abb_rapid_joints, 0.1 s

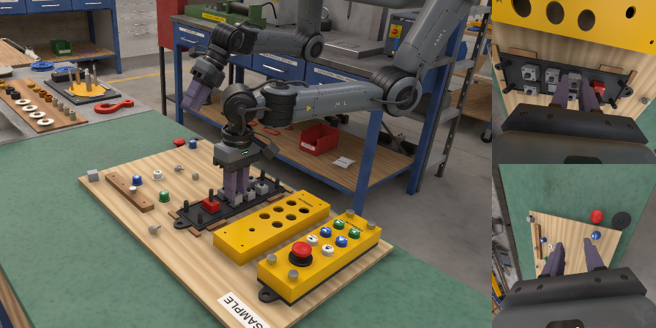R joints -18 8 0 123 -16 -72 -90, 431 -251 148, 54 -1 -84, -78 -39 -49, 38. L joints 17 -6 -16 75 -10 -94 -57, 509 86 62, 0 0 -100, 99 11 0, 23. Torso joints 601. Base. Camera 986 750 565, -53 -71 -47, -81 58 5
T_ROB_R: MoveAbsJ [-17.8,8.5,0.0,123.1,-16.5,-71.8,-90.5], vmax, fine, tool0;
T_ROB_R: g_MoveTo 37.8;
T_ROB_L: MoveAbsJ [17.1,-5.6,-15.9,75.4,-10.3,-93.5,-56.8], vmax, fine, tool0;
T_ROB_L: g_MoveTo 22.8;
Set_torso [600.5];
Set_base [0.0,0.0,0.0];

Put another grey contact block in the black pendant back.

T_ROB_L: MoveAbsJ [17.2,-5.7,-16.1,75.0,-10.3,-93.2,-56.7], vmax, fine, tool0;
T_ROB_L: g_MoveTo 0.3;
Set_base [0.0,0.1,0.0];
